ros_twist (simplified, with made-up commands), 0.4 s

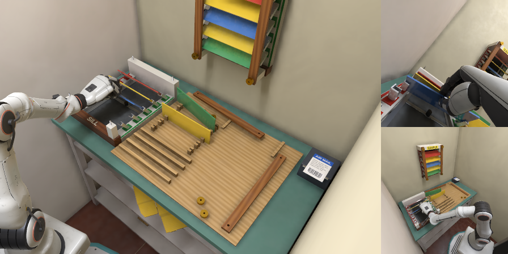R 731 123 110, 64 -18 -75, 73 -18 66, 0, tips 21 58 176, 33 78 178, 12 78 177, -14 61 79, -31 60 72. Base. Camera -128 -638 1034, 64 28 -72, 42 -91 2

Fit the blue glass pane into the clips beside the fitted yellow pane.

twist: {linear: {x: 0.004, y: -0.001, z: -0.003}, angular: {x: 0.00, y: 0.00, z: 0.00}}
gripper: {position: 0.000}
thumb: {thumb_x: 0.000, thumb_y: 0.000, thumb_z: 0.000}
index: {index_x: 0.000, index_y: 0.000, index_z: 0.000}
middle: {middle_x: 0.000, middle_y: 0.000, middle_z: 0.000}
ring: {ring_x: 0.000, ring_y: 0.000, ring_z: 0.000}
little: {little_x: 0.000, little_y: 0.000, little_z: 0.000}
cmd_vel: {linear: {x: 0.001, y: -0.001}, angular: {z: -0.003}}
